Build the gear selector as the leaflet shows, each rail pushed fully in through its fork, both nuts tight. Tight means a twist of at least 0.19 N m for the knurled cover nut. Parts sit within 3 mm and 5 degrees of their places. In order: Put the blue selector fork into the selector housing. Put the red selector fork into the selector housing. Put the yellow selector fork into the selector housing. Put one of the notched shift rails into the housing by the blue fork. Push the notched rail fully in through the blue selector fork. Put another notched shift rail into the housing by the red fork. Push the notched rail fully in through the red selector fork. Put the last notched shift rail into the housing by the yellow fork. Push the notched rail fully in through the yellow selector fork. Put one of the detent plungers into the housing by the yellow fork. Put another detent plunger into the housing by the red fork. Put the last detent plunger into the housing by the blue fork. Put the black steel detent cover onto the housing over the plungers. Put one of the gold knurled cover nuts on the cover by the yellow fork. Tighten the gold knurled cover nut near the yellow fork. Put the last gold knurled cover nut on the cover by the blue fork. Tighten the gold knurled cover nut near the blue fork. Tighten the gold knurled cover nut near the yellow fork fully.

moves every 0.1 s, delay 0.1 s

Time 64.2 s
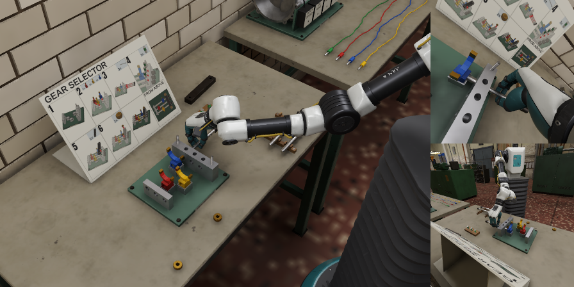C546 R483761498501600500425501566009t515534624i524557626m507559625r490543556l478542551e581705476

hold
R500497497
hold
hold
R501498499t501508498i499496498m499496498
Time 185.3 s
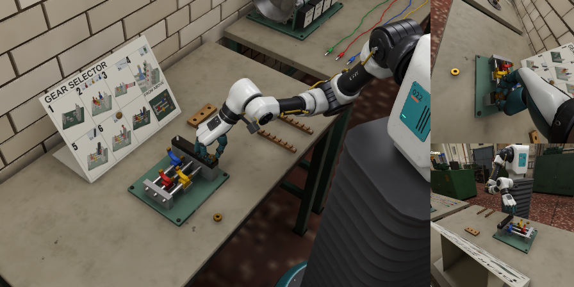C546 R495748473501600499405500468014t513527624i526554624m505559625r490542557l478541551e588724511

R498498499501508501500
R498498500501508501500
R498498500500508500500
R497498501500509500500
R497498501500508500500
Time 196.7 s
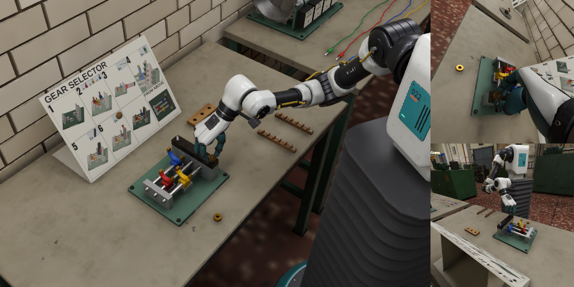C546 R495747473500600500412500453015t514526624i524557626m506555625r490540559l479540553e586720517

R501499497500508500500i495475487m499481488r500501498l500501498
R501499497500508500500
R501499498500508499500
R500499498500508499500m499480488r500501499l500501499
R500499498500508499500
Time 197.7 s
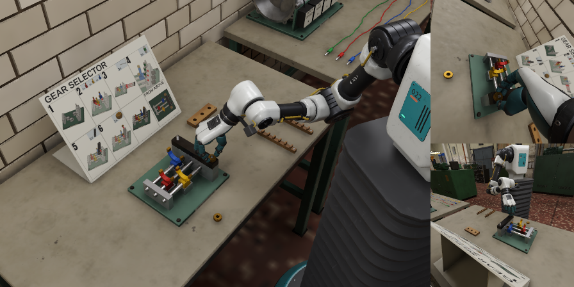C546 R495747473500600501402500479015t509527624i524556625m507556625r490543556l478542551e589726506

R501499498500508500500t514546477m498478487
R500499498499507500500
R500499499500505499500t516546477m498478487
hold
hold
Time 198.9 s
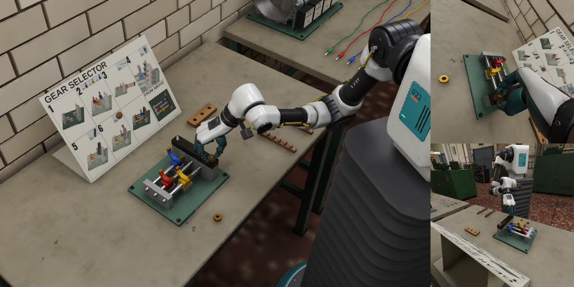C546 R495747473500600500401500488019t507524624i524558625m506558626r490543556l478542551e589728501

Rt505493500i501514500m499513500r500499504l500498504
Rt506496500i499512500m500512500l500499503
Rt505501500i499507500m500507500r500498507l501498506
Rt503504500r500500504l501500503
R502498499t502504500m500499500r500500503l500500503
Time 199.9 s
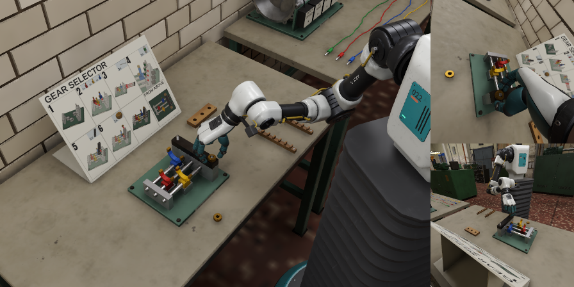C546 R496747474500600501405500470032t515523624i523570625m506570625r490541565l478540559e589724511

R500498498499472500500
R499498498499477500500
R498498496500486500500
R497499496
hold
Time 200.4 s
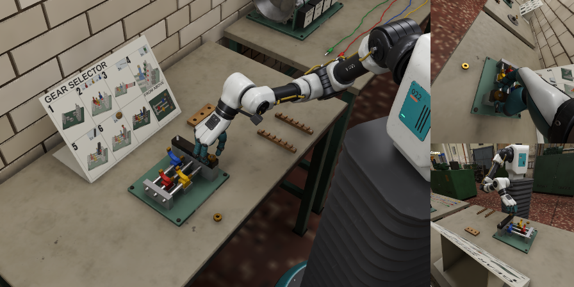C546 R495747473500600501420500441032t515523624i523570625m506570625r490540566l479540559e584717521

hold
hold
Rt501501500
hold
hold
R500496498t500497500i500504500m500504500
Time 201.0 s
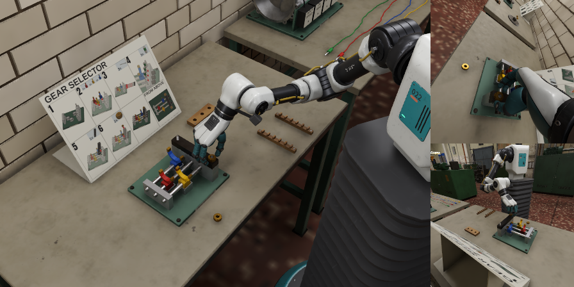C546 R495747473500600500419500441032t515523624i523570625m506570625r490540566l479540559e584717521

R501493498t500496500
R501488496500498500500
R501486492500497500500t500499500
R502490482500493500500
R503498471500489500500
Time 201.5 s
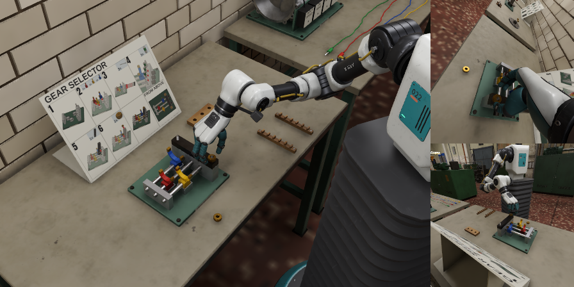C546 R496743470500600500422500437039t515520624i524574625m506574625r490540566l479540559e582717519

R505511462500485500500
R506522458500482500500
R506529457500481500500
R506530458500482500500
R506529460500484500500
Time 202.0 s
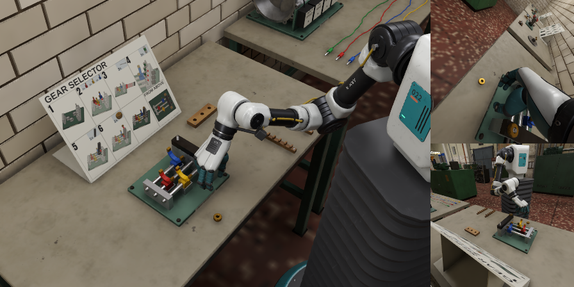C546 R498754449500600500445500417039t515520624i524574625m506574625r490540566l479540559e582729492

R505526464500485500500
R504519473500488500500
R503512482500492501500
R502505491
hold
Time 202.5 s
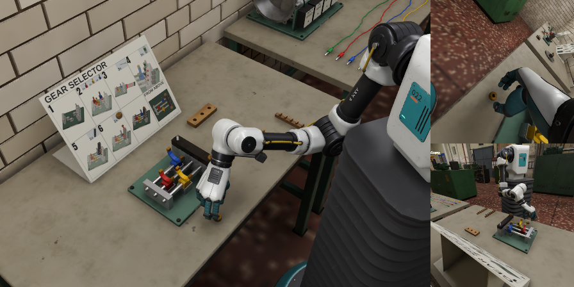C546 R500764437500600501460500408039t515520624i524574625m506574625r490540566l479540559e583731478

hold
hold
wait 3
R501499500
hold
hold
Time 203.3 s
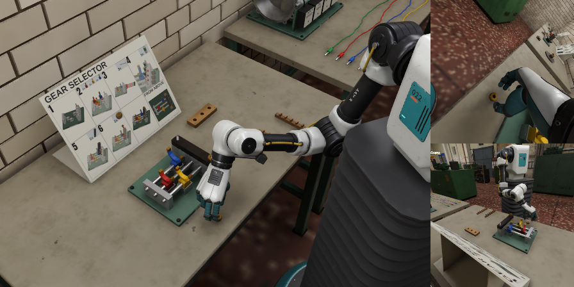C546 R500764438500600500460500408039t515520624i524574625m506574625r490540566l479540559e583731478

R501498500
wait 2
R501501499
R501504499
R502509498
R502512498
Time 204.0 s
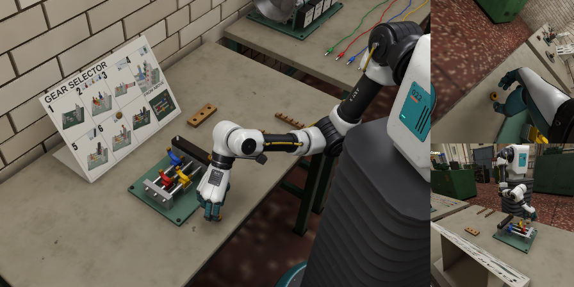C546 R500766438500600500460500408039t515520624i524574625m506574625r490540566l479540559e583731478

R501513499
R501511500500500500500
R501507499
R500503499
R500500499
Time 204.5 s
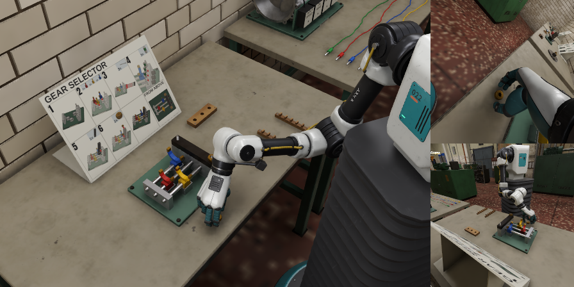C546 R500771437500600500460500408039t515520624i524574625m506574625r490540566l479540559e584731478

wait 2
Rt500505500i500495500m500495500
hold
Ri500495500m500495500
Rt500504500i500495500m500495500
Ri500495500m500495500
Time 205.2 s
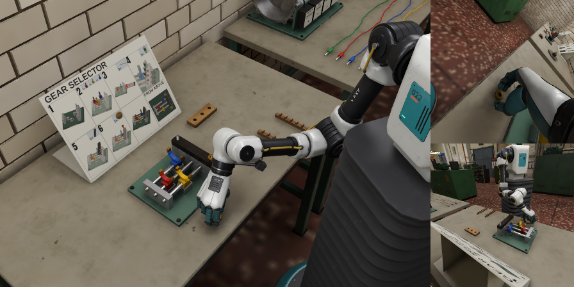C546 R500771437500600500460500408029t515525624i524568625m506568626r490540566l479540559e584731478

Rt500503500i500495500m500495500
Rt500504500i500495500m500495500
Rt500504500i500495500m500494500
Rt500501500i500499500m500499500
Rt500506498i499497499m500497498r500500499
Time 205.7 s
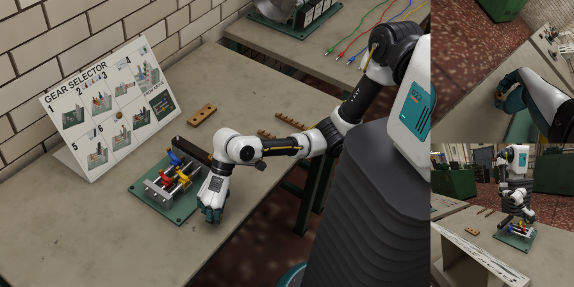C546 R500771437500600500460500408020t515527625i524562626m506562626r490540566l479540559e584731478

Rt501512497i499495498m500495497r500500497l500500497
Rt501515496i499494498m500494497
R501497499i499494498r500500497
R501494500t501515496i499492498m500493497r500500497l501501498
R499487503t501514496l501501498
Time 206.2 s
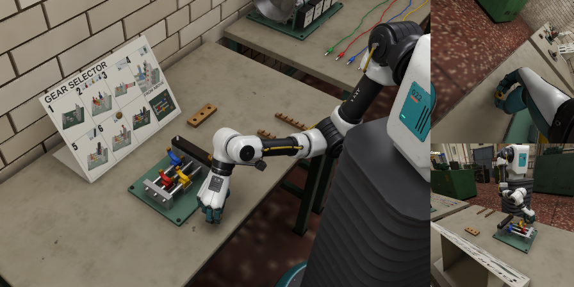C546 R500770437500600500460500408018t515529624i524562625m506562625r490540562l479540556e584731478

R495479509r500500497l501501498
R490470517l500500498
R486465526r500501497l500500498
R483461532
R482459535r500501498l500501498
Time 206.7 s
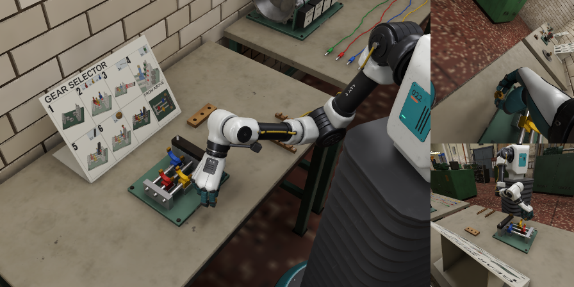C546 R495756448499600500460500408018t515529624i524562626m506562625r490541558l479541553e576727491

R481463537
R480468539
R478476542r500501499
R477483544
R475488547
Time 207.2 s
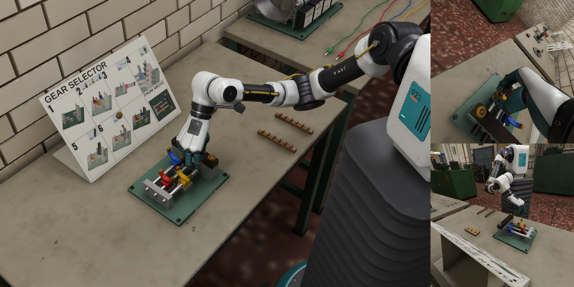C546 R483742469500600500460500408018t515529624i524562626m506562625r490542556l478542551e565713513

R474490549
R475493547
R478497544
R483500534
R488502523
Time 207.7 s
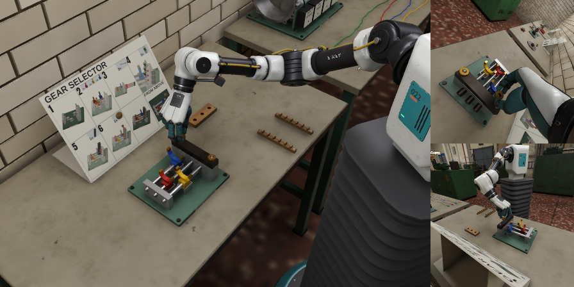C546 R471740492500600500460500408018t515529624i524562626m506562625r490542556l478542551e557702520

R494502512
R499501505
hold
hold
hold
R501498499
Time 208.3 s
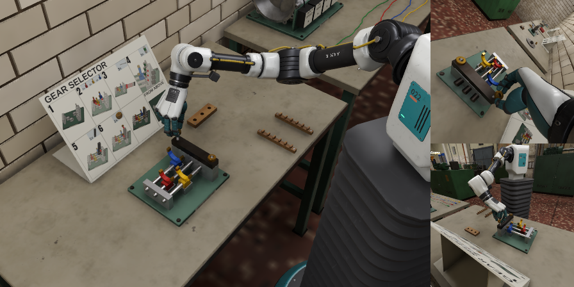C546 R469742495500600500460500408018t515529624i524562626m506562625r490542556l478542551e556701520

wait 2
R501499498
R501500498
R501503498
R501505498500501500500
R501507498500505500500
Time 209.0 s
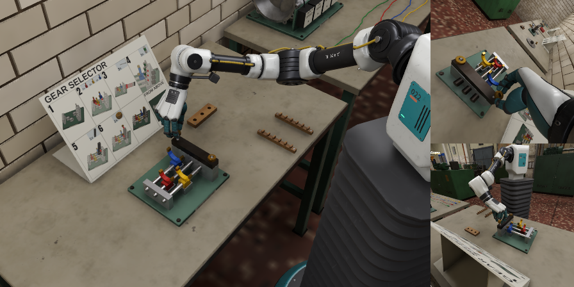C546 R469743494500600500460500408018t515529624i524562626m506562625r490542556l478542551e555701519

R501507499500510500500
R501504499500518501500
R501501499500526501500
R501499499500531500500
R501499499500534500500
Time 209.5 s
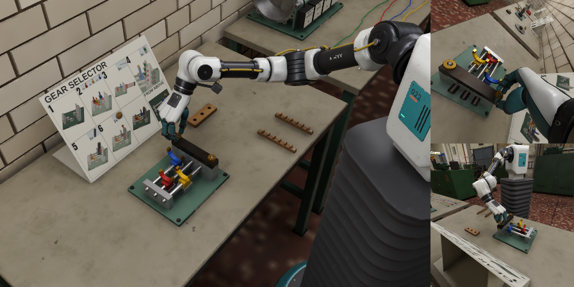C546 R469746494500600500431500428018t515529624i524561626m506561625r490542556l478542551e563705523

R501499499500534500500
R501499499500535500500
R501499499501535500500
R501499499501535500500t503515496m500494498r500501499
R500499499501535500500
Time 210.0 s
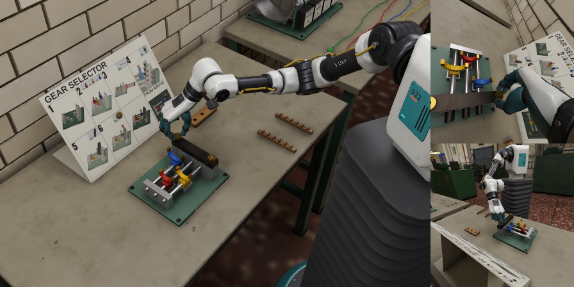C546 R469746495500600500402500481018t515529624i524561626m506561625r490542556l478542551e570713518

R500499499500534500500
R501499499500533500500
R501499499501530500500
R500499498501524499500
R500499498500516499500
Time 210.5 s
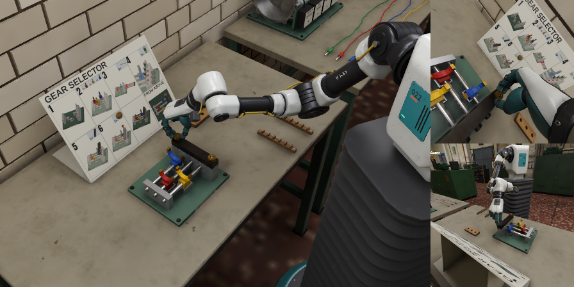C546 R469746495499600500406499533018t515529624i524561626m507561625r490543556l478542551e569720502

R501499499500508499500
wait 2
Rt502511497i499494498m499495498
Rt501504499i500498499m500498499
Rt500499500i500501500m500501500
Rt500497500i500503500m501503500
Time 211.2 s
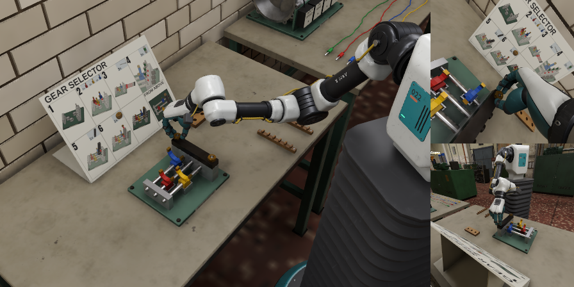C546 R469746495500600500408500540020t515528624i524562626m506562625r490543556l478542551e568721500

Rt500495500i500505500m500505500
Rt500494500i499508500m500508500r500500503l500500503
Rt500498500i499506500m500505500r500499503l500499503
Rt500501500i500502500r500498507l501498506
R500499498r500499503l500499503
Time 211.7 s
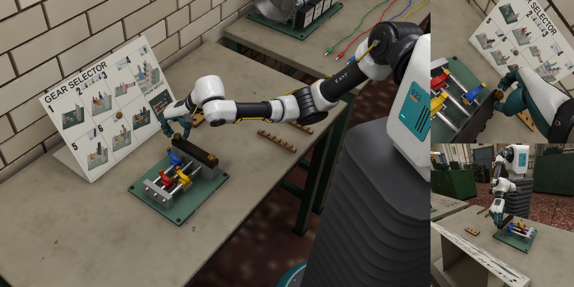C546 R469746494500600500408500540032t515523624i524570626m507570625r490541560l478540555e568721500

R497501494r500500502l500500503
R494502490r500500502l500500502
R494501486r499500503
R497499485r500500502
R509499487r500500502l500500501
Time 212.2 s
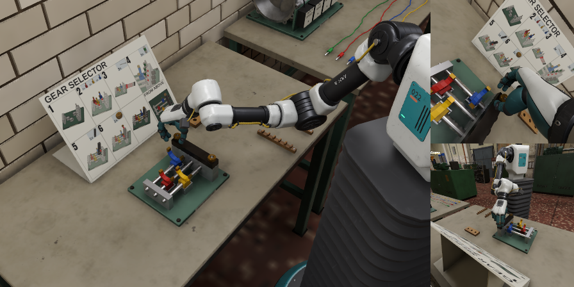C546 R467747490501600500408500540030t515524624i524569626m507570625r490541564l478540558e565722493

R520498492
R518498502
R509498511r500499501l501499501
R508499519m498494499
R512499523m497491498
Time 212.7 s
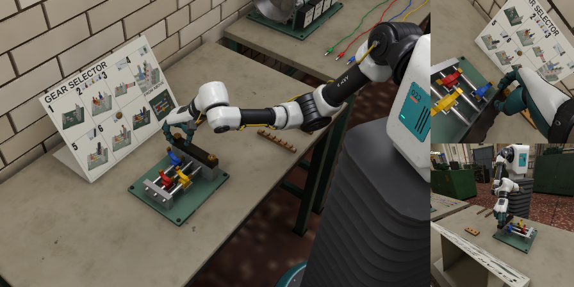C546 R472747491500600500408500539035t515524624i524569626m508578627r490540566l479539560e570723498

R515499520m497487497
R514500516i498495499m499487496
R503500514i497489498m500496499
R488499512i497487498m500502501
R478498505i499492498m501504501
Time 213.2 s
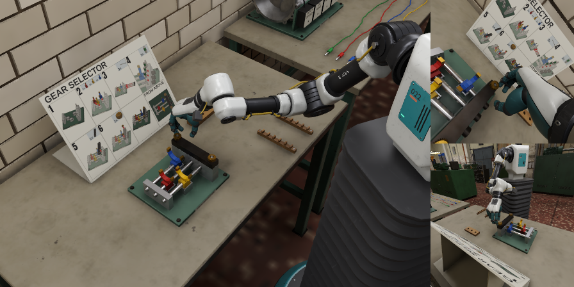C546 R473747500500600500408500540028t515524624i523568625m506566624r490540566l479539560e572720508

R476498497i500499500
R483499489i501503501
R491498486
R494498484
R493498483t508505500
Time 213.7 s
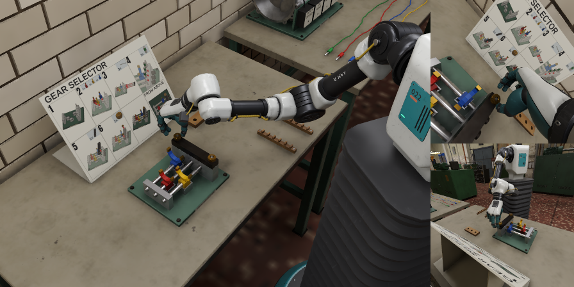C546 R466747497501600500408501540036t507518624i524569625m507569625r490540566l479539560e565720499

R497498479t511508500
R505499477t512512500
R516499482t506509499
R523499491t499501500
R519498502t497498500
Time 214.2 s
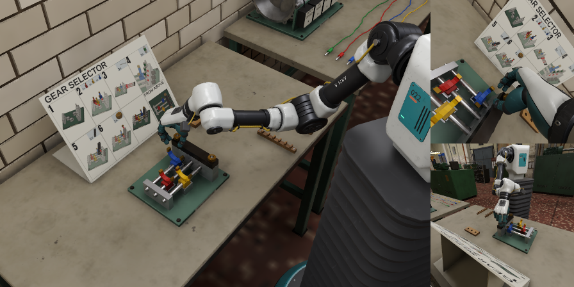C546 R470747488500600500408500540027t518528624i524569625m507569625r490540566l479539560e568723493

R510498511t497497500
R508499519t498498500m498496499
R511499524m497492499
R515500521m497488498
R515500516m499488497
